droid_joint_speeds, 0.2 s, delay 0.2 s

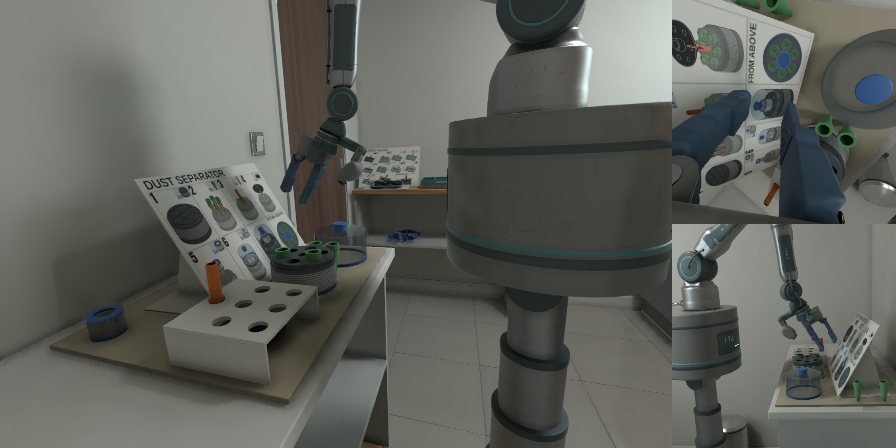R joints -7 45 129 -32 -23 -69, 524 110 1046, 40 25 -88, -85 -25 -46, 41. Torso joints 451. Base. Camera -93 702 1177, 63 -74 -23, -77 -64 -6

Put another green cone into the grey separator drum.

[0.06, 0.09, -0.33, 0.22, 0.53, -0.27, 0.54, 0.000, 0.000, 0.000, 0.00]
